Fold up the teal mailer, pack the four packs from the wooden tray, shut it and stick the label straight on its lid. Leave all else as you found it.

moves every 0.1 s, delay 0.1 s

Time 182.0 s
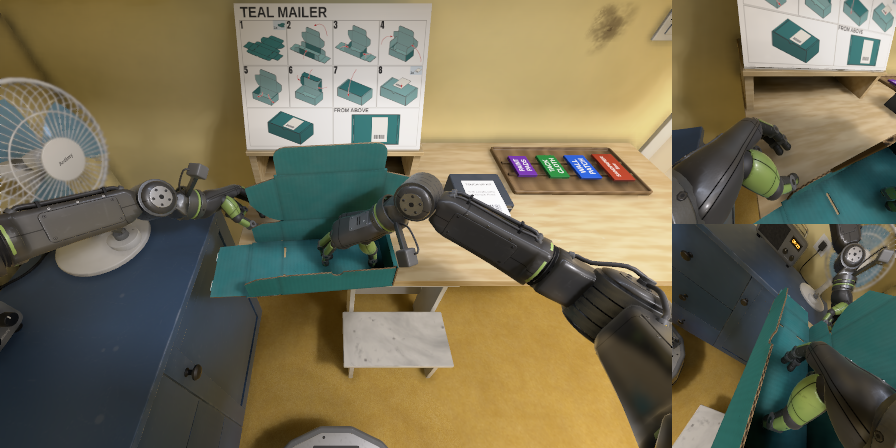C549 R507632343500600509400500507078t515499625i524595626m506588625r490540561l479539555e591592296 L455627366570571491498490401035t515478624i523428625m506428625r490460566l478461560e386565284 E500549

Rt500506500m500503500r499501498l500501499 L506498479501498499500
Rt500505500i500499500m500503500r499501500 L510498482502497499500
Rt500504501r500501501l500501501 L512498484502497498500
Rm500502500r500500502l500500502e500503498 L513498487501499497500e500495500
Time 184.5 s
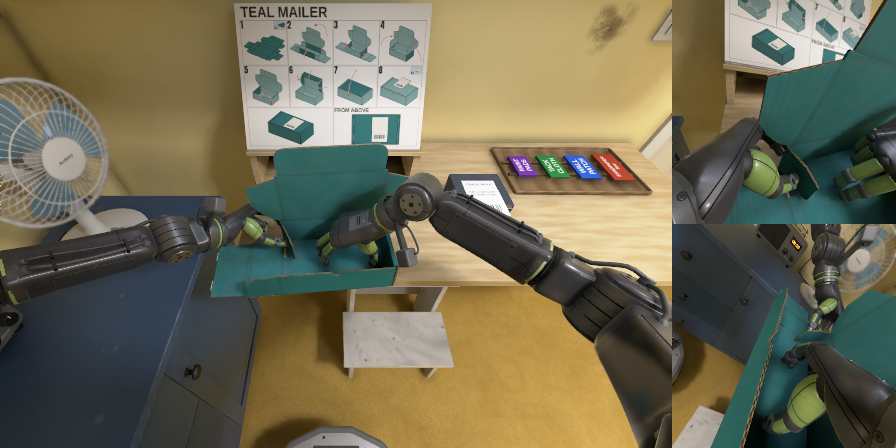C549 R507633343500600509400499506082t515497624i524595625m506594625r490540565l479539559e591592296 L470626356577564503504500400031t515477625i523431626m506430625r490460566l478461560e384571279 E500549

L507500500t500500499i500505500m500505500
L505500501500500499500i500505500m500505500
L504500502t500502500i500506500m500505500
Li501500500m500505500
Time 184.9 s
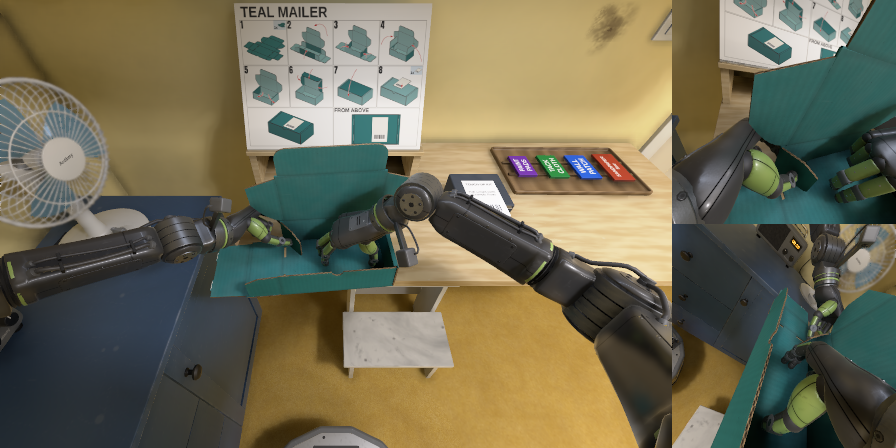C549 R507633343500600509400499506082t515497624i524595625m506594625r490540565l479539559e591592296 L473626356577563503504500400023t515475624i523437626m506437625r490460566l478461560e385573280 E500549

L502499501i500499500m500505500
L502499500t501496499i500504499m500502499
L502500500t502483496i499510497m500506497r500500498l501500498
Lt503473491i498515495m500511494r500500497
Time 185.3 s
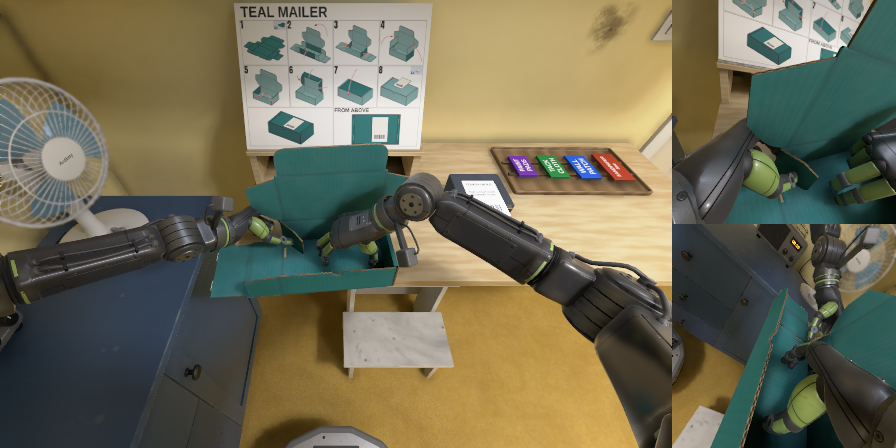C549 R507633343500600509400499506082t516497624i524595625m506594625r490540565l479539559e591592296 L473626357578563503504500400020t515474624i524439625m506440625r490460566l478461560e385573280 E500549

L502499500t503472489i497515494m499513493r500500497l501500497
Lt502481492i497516494m499514493r500500497
Lt501486494m499513494r500500497l501500497
Li498515495r500500497
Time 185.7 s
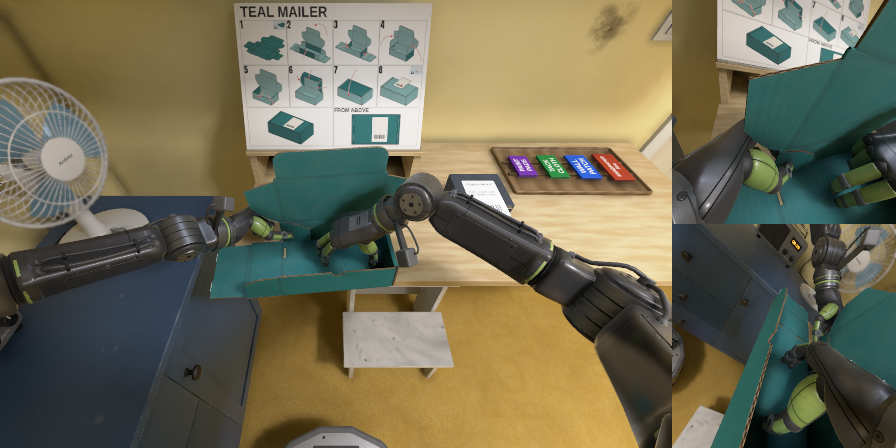C549 R507633343500600509400499506082t516498624i524595625m506594625r490540565l479539559e591592296 L473627357577563503504500400000t516460621i523444624m506445623r490460562l479461556e386574280 E500549

Lt501485494r500500497l500500498
Lr500499497l500500498
hold
Lt501485494i497512494m500510495r500499498l500499498
Lt501486495i497511495m500509495
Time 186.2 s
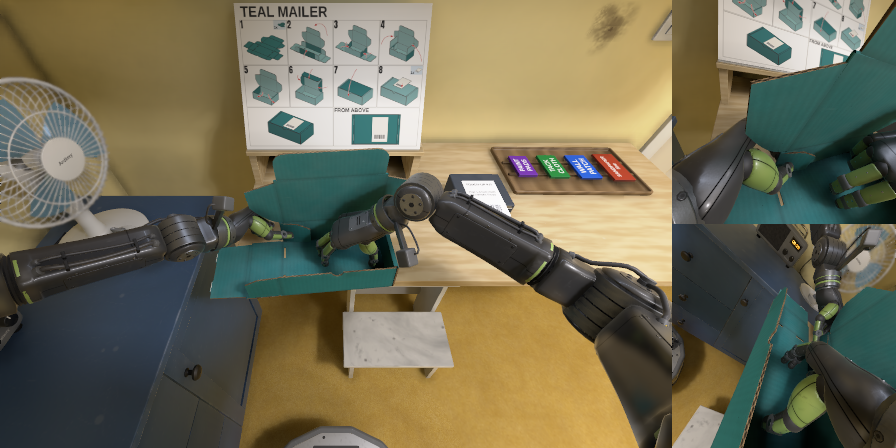C549 R507633342500600509400499506082t516498624i524595625m506594625r490540565l479539559e591592295 L473626357578563503504500400001t515461621i523446624m505446623r490459557l479460552e386574280 E500549

Lt501487495r499499498
Lm500509495l500499499
Lt501488495i499511495r500499499
hold
hold
hold
hold
hold
hold
hold
hold
Lt500488495r499499500l500499500
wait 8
Lt499493498i498507498m500505498
L501499498t500499500i500501500m500501500
L500499497t500502500i500498500m500498500
L499499496t500504500i500496500m500496500
L497499495t500510501i501491500m500489500r500501502l500501501
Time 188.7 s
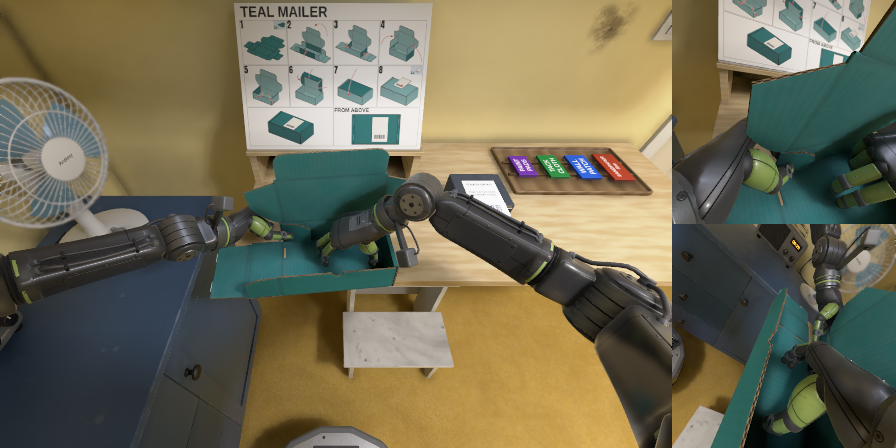C549 R507633343500600509400499506082t516498624i524595625m506594625r490540565l479539559e591592295 L473626357578563503504500400004t515463622i524444625m505444624r490457556l478458551e386573280 E500549

L495499495500500501500t500518502i500487500m500485500l501502503
L493500495t500519502i500483499m500485500r500502506l501502506
L491499496500500501500t500511501i499490500m501492501r500501504l500501504
L490499498498500502500t500502500i500497500m501498500l500500502
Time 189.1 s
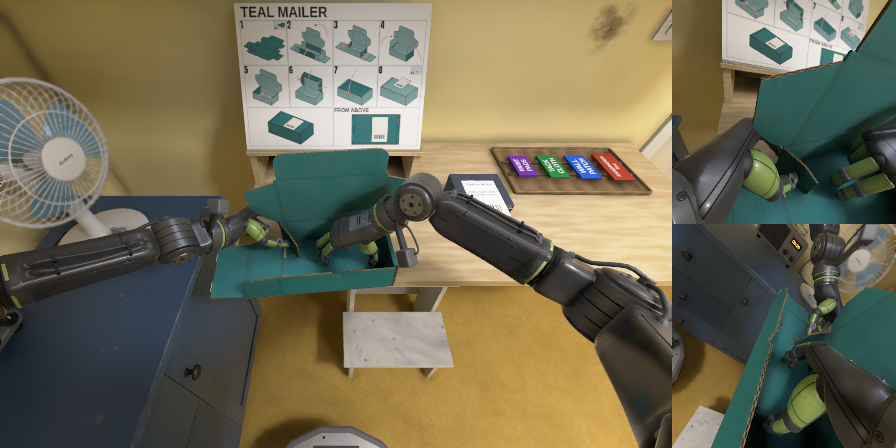C549 R507633343500600509400499506082t515498624i524595625m506594625r490540565l479539559e591592296 L471626355577564503504500400036t515480624i524429625m506428625r490459559l478460554e384573279 E500549

L489500499497500503500t500496500m500501500r500500502l500500502
L488500501497500504500i500502500m500501500
L486498499497501504500r500500502
L481489485498501502500r500500502l501500501
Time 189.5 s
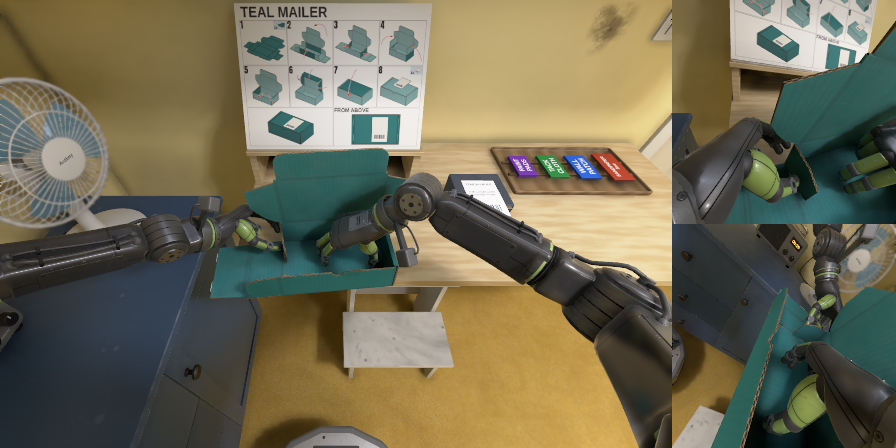C549 R507633343500600509400499506082t515498624i524595625m506594625r490540565l479539559e591592296 L466627354574567501504497400039t515480624i524426625m506426625r490459563l478460558e382567279 E500549

L476481469499501501500r500500502l501500501
L479478460499502501500
L485477457499504501500r500500501l500501501e481477465
L491477456498505502500
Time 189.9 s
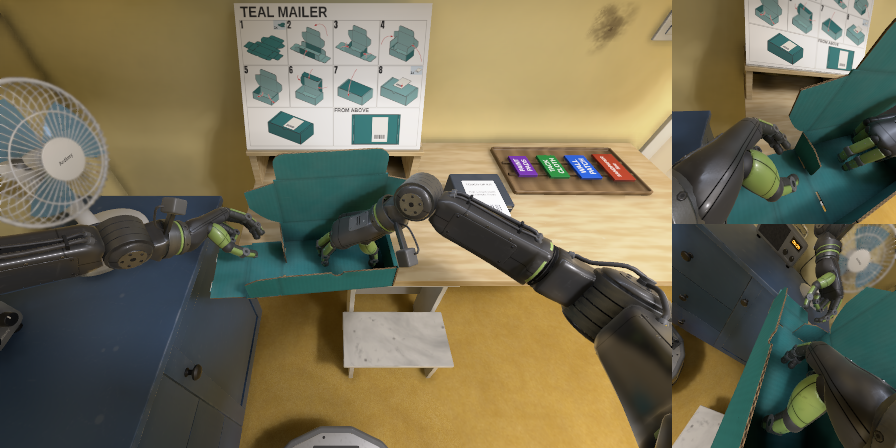C549 R507633343500600509400499506082t515498624i524595625m506594625r490540565l479539559e591592296 L457620343573568498503495400038t515479624i524427625m506427625r490459565l479460559e375557268 E500549

L496478455498505502500
L499483452498505501500
L502488452498505501500
L508502456
